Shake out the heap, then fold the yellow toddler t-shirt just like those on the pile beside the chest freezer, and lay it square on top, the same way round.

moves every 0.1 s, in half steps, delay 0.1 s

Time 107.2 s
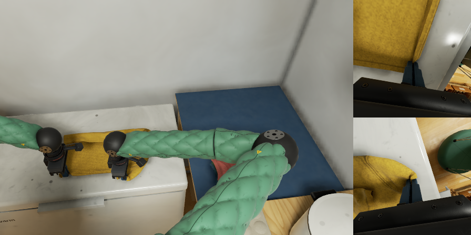C546 R455735390500600500498500400003e570641355 L397735392500600500515500401002e291615367

R497482503497496500500 L497490500497500500500
R497462508493492498500 L496478501494498500500
R497450514490490498500 L496470507492498500500
R495450518490490498500 L497470508490500498500e504492501
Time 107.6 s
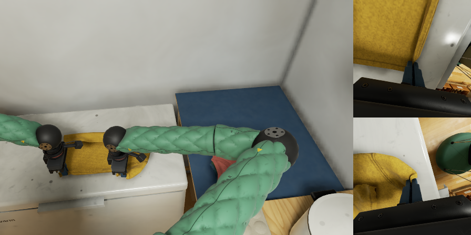C546 R455729392501600496503496400003e569638356 L396732394500600496516496401002e290614366

R494454523490492498500 L497472511490500498500
R494456528490492498500 L497474514490500498500
R492462538489492497500 L495476521487500498500
R492468544487492496500e463484533 L495480524487500498500
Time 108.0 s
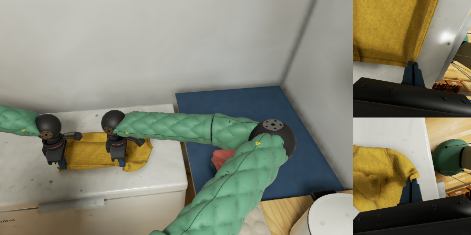C546 R454720399503599488509488401003e566634360 L396727397502599488516488402002e290612366

R491472548487492496500 L494484525486500497500
R492478549487492496500 L495488527486500497500
R491486551485490495500 L494490528484500498500
R490488554485490495500 L494492528484500498500
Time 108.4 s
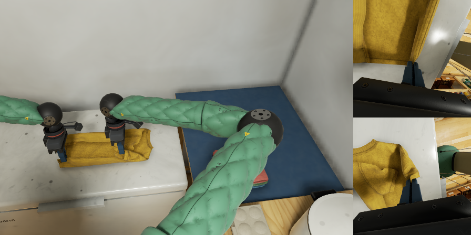C546 R452716410507597478514477404003e558632366 L395724404503597477515477404002e290614366

R489496555486492494500 L494496531484500498500
R490502554486492494500 L495500530484500498500
R492510552485492493500 L494506528483500497500
R492514549485492493500 L494508525483500497500
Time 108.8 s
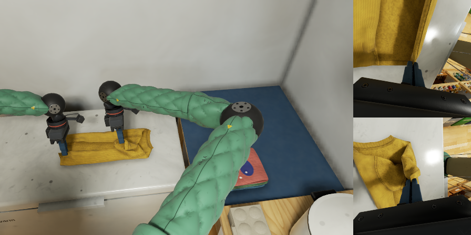C546 R450717423513593467519465408003e546633374 L394725411505593465515464408002e293619368

R491520545485490493500 L495510524483500497500
R492526544485490493500e416524539 L495512524482500498500
R494532537483492491500e419524534 L495516521482500498500
R495534532483492491500 L497520517480500497500
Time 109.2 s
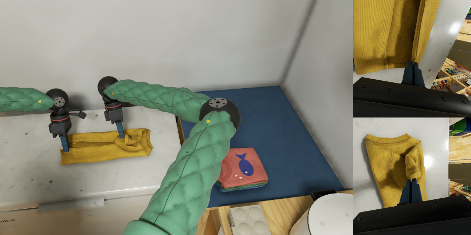C546 R448723433521587456522452415003e531636380 L392728417507588452514452414002e298626371

R497540525483492491500 L497522511480500497500
R495536518483492491500 L498518510483500497500e541542516
R498524507489494494500 L499510504490500498500e536528515
hold
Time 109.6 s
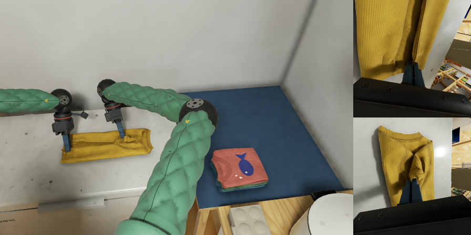C546 R447731438528580448523441423003e520642384 L392733419509581442513441420002e302632373

L501496496500500500500
hold
hold
hold
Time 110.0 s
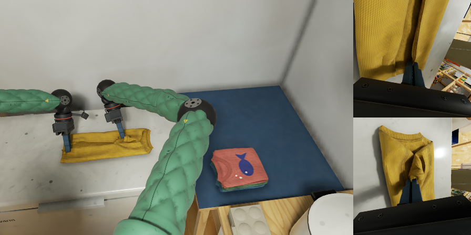C546 R448730437528581448523442422003e520641384 L392732419509581442513441420002e303632373

R500500500 L499498501
R501500501 L500498503
hold
hold
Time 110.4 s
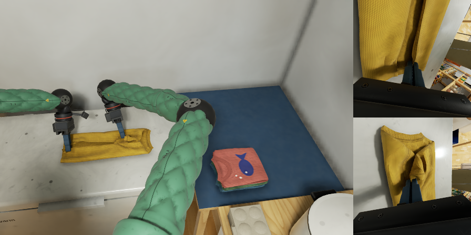C546 R448731438528581448523442422003e519642384 L392733420509581442513441420002e303632373

R500498497
hold
R501496499 L502496493
R504492501501500499500 L503494483
R504492501 L502494479
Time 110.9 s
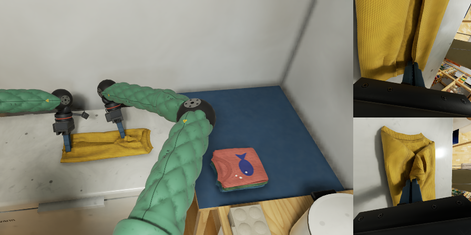C546 R448731438528581448523442422003e519642384 L392732419509581442513441420002e303632373

R503494500 L502496484
hold
hold
hold
hold
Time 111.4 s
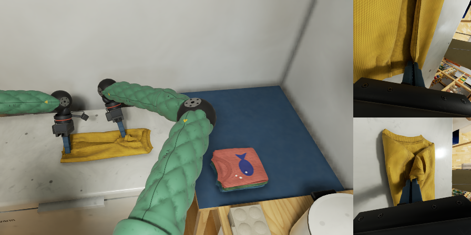C546 R449730439529581448523442422003e519641384 L393732417509581442513441420002e302632372

hold
R500494494 L501496496
hold
R501496496 L500496497
hold
